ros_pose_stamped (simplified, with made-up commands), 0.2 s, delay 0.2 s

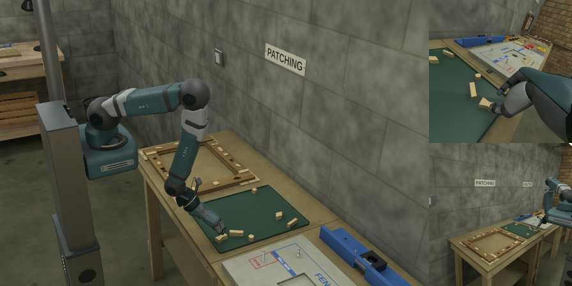R 361 -257 63, 41 11 -91, 27 -96 0, 13, tips 15 27 124, 15 66 126, 6 43 74. Base. Camera -255 -1377 1073, 42 78 -46, 88 -47 0
pose: {position: {x: 0.3615, y: -0.2566, z: 0.0626}, orientation: {x: -0.967, y: -0.132, z: -0.215, w: 0.029}}
gripper: {position: 0.0126}
thumb: {thumb_x: 0.0152, thumb_y: 0.0270, thumb_z: 0.1242}
index: {index_x: 0.0155, index_y: 0.0664, index_z: 0.1256}
middle: {middle_x: 0.0060, middle_y: 0.0430, middle_z: 0.0744}
base: {forward: 0.0000, left: 0.0000, turn_left: 0.000}

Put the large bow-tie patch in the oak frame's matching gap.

pose: {position: {x: 0.3753, y: -0.2518, z: 0.0329}, orientation: {x: -0.965, y: -0.147, z: -0.215, w: 0.032}}
thumb: {thumb_x: 0.0150, thumb_y: 0.0269, thumb_z: 0.1243}
index: {index_x: 0.0151, index_y: 0.0665, index_z: 0.1258}
middle: {middle_x: 0.0059, middle_y: 0.0431, middle_z: 0.0746}
base: {forward: 0.0000, left: 0.0000, turn_left: 0.001}
